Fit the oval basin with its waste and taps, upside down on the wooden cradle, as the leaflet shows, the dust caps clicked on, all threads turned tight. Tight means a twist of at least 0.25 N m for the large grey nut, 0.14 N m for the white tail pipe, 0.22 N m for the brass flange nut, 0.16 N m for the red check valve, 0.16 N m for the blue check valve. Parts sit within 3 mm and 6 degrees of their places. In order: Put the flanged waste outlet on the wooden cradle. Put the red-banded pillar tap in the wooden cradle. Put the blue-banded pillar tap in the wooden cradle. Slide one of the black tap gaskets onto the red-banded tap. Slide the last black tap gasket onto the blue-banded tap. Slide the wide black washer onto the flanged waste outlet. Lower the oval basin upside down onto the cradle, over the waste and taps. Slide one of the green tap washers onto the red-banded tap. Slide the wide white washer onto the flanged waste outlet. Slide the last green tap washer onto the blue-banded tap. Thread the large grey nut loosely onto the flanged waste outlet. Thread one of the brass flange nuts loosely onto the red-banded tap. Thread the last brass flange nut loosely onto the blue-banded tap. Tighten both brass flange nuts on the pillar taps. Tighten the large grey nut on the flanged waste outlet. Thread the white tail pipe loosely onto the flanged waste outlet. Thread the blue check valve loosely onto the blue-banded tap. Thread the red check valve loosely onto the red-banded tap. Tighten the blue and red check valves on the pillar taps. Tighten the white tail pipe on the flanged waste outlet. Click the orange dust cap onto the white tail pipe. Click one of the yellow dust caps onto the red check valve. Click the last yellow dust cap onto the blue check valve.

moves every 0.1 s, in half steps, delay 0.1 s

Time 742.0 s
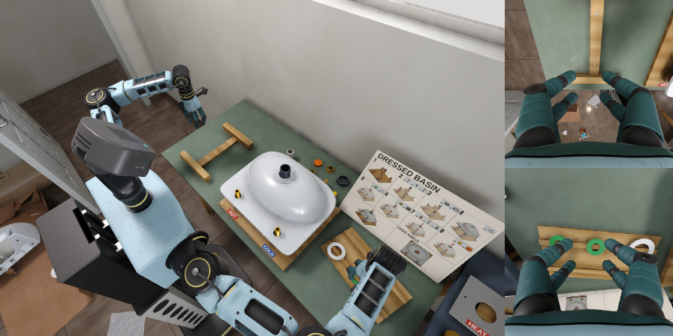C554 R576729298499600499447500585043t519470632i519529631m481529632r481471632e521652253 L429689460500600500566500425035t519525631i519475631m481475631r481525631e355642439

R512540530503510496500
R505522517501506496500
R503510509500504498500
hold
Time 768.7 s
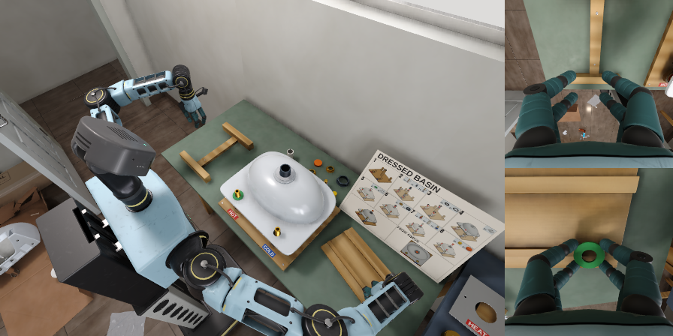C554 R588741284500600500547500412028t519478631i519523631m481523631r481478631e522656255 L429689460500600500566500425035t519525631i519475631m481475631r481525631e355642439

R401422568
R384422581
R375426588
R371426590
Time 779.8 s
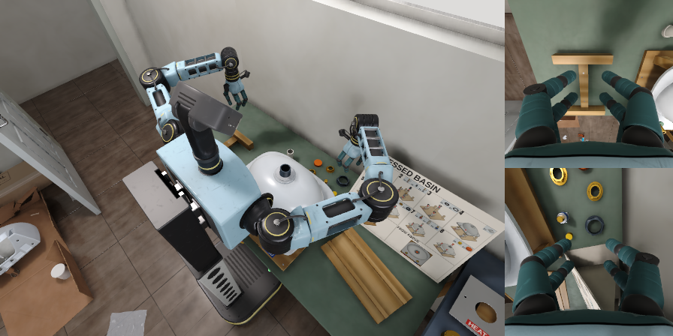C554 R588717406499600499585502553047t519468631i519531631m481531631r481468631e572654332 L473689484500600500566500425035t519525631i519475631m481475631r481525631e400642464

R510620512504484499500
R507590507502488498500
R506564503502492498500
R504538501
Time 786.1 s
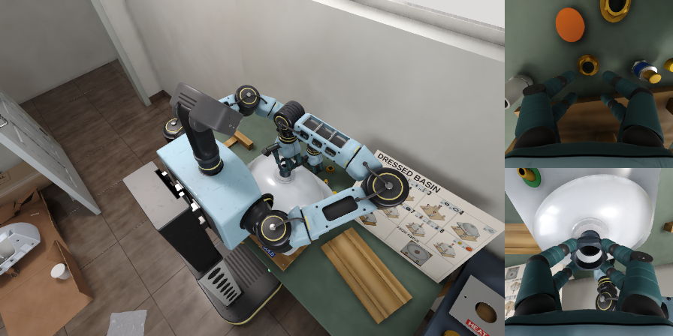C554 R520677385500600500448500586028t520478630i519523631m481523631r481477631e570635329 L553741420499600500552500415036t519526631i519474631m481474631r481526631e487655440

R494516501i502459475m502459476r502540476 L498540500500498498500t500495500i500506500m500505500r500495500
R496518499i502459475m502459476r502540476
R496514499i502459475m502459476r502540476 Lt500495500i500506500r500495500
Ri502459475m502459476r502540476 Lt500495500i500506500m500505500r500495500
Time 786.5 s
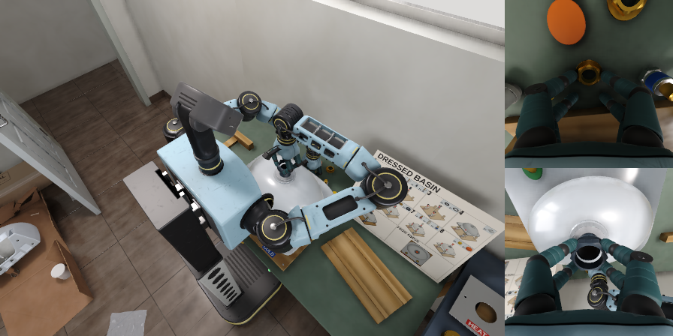C554 R519680385500600500443500582028t520478630i519523631m481523631r481477631e570636330 L553748420500600500553500415028t519522631i519478632m481477631r481523631e487658439

Ri502459475m502459476r502540476 Lt500494500m500505500r500495500
R498502500i502459475m502459476r502540476 Lt500499500i500502499
Ri502459475m502459476r502540476 Lt500489496i500518493m500514495r500485495
Ri502459475m502459476r502540476 Lt500480491i500532484m500526487r500473486
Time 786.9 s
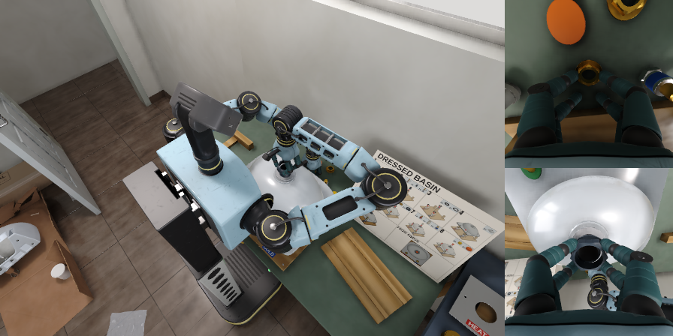C554 R519681385500600500443500582028t520478630i519523631m481523631r481477631e570636330 L553747420500600500553500415026t519521632i519479632m481483631r481518631e487658440

R498502500500502500500i502459475m502459476r502540476 Lt500478489i500534482m500527485r500473484
R498502500500516500500i502459475m502459476r502540476 Lt500481491i500531485m500515491r500485491
R498502500500536500500i502459475m502459476r502540476 Lt500483493i500528487m500511494r500490494
R498504500500574500500i502459475m502459476r502540476e497484493 Li500529486r500489494
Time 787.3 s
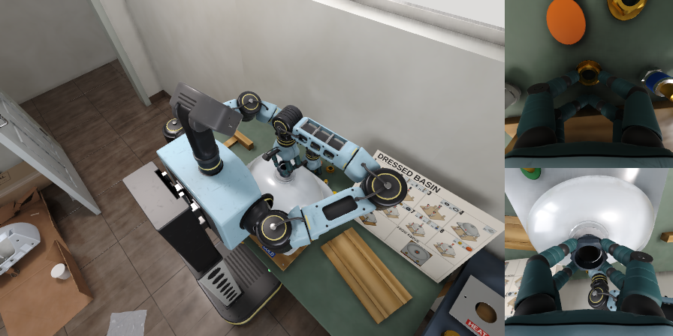C554 R519681385500600501446500584028t520478630i519523631m481523631r481477631e570636330 L553747420500600500553500415022t519519630i519480631m481494626r481505626e487658439

R498504500500608500500i502459475m502459476r502540476 Lt500481493i500531485m500513493r500487493
R498504500500634502500i502459475m502459476r502540476 Lt500481492i500532484m500514492r500486492
R498504500500644502500i502459475m502459475r502540476e496474489
R496502499500648502500i502459475m502459476r502540476
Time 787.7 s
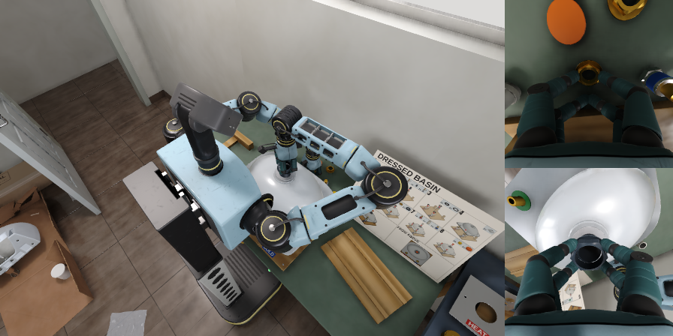C554 R519681385500600500504500600028t519478630i519523631m481523631r481477631e569632329 L553748420500600500553500415022t519519630i519481631m481494626r481505626e487658440

R496500499500648500500i502459475m502459476r502541476
R496500499500648500500i502459475m502459476r502540476e491470491
R496500499500648500500i502459475m502459476r502540476
R496500499500648500500i502459475m502459476r502540476
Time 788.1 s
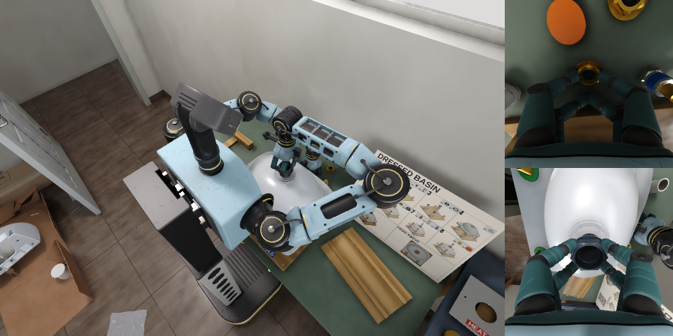C554 R519682385500600500578500563028t519478630i519523631m481523631r481477631e568627327 L553748420500600500553500415022t519519630i519481631m481494626r481505626e487658439

R498500500500648500500i502459475m502459476r502540476e487466490
R498500500500648500500i502459475m502459476r502540476
R498500500502648500500i502459475m502459476r502540476
R498500500502648500500i502459475m502459475r502540476e483466489
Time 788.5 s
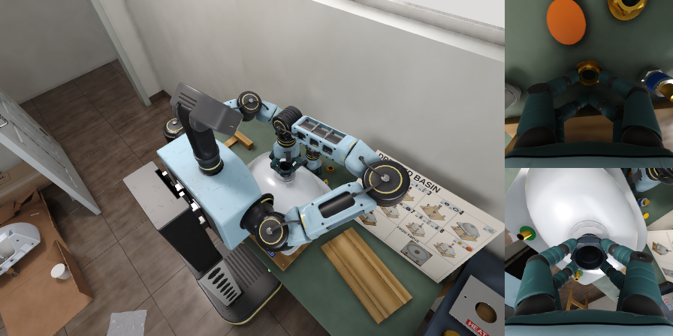C554 R520682385500600500598500482028t519478630i519523631m481523631r481477631e566621326 L553748420500600500553500415022t519519630i519481631m481494626r481505626e487658439

R498500500500648500500i502459475m502459476r502540476
R498500500500648500500i502459475m502459476r502540476
R496500499500646500500i502459475m502459476r502540476e479462491
R496500497502646500500i502459475m502459476r502540476
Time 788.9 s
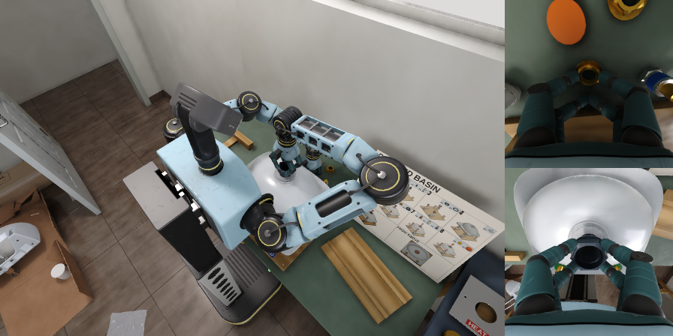C554 R520682385500600500551500414028t519478630i519523631m481523631r481477631e563616324 L553748420500600500553500415022t519519630i519481631m481494626r481505626e487658439

R496500497500646500500t498524490i502459475m502459476r502540476
R496500497500648498500i502459475m502459476r502540476e471460492
R496500499500648500500i502459475m502459476r502541476
R496500497500648498500i502459475m502459476r502541476
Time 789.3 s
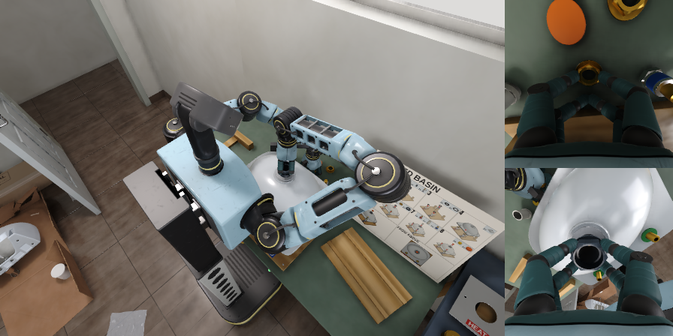C554 R520682385500600500469500405028t519478630i519522631m481523631r481477631e558609322 L553748420500600500553500415022t519519630i519481631m481494626r481505626e487658439

R496500499500648500500i502459475m502459476r503541476e461456492
R496500499500648500500i503459475m503459476r503541476
R496500499500648500500i503459475m503459476r503541476
R496500499500648500500i503459475m503459475r503541475
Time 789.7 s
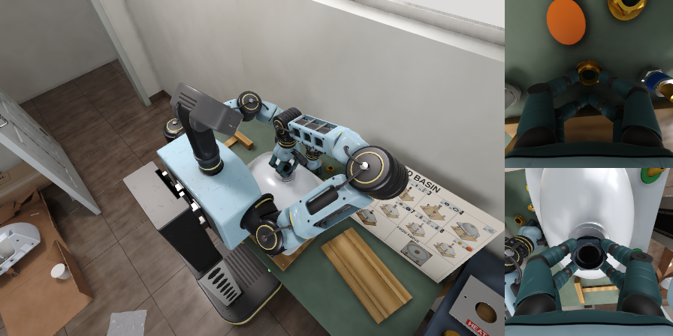C554 R520683385500600500408500461028t519478630i519522631m481523631r481477631e552602321 L553748420500600500553500415022t519519630i519481631m481494626r481505626e487658439

R496500499500640500500i503459475m503459476r503541476
R496498499500600500500i503459475m503459476r503541476
Ri503459475m503459476r503541476
R496498499500520500500i503459475m503459476r503541476
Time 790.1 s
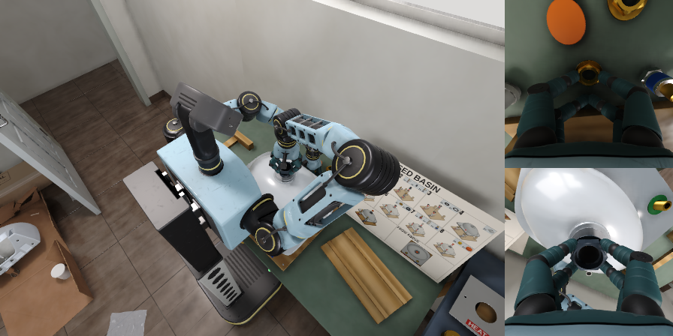C554 R519683385500600500405500531028t519478630i519522631m481523631r481477631e545597320 L553748420500600500553500415022t519519630i519481631m481494626r481505626e487658439

Ri503459475m503459476r503541476
Ri503459475m503459476r503541476
Ri503459475m503459476r503541476
Rt499513496i502477491m502477491r502523491 L496488499
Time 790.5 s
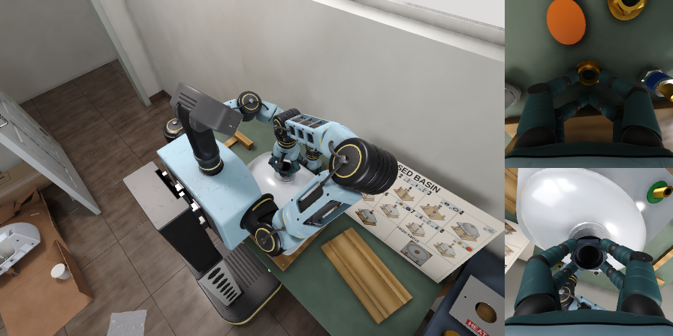C554 R519683385500600501407500536028t519478630i519522631m481523631r481477631e545596320 L553748420500600500553500415022t519519630i519481631m481494626r481505626e487658440

Rt500501500i500501500m500501500r500501500 L496464501
Rt500498500i500502500m500502500r500498500 L489430506
Rt500496500i500504500m500504500r500496500 L479396515500498500500
Rt500493500i500508500m500507500r500493500 L468372523
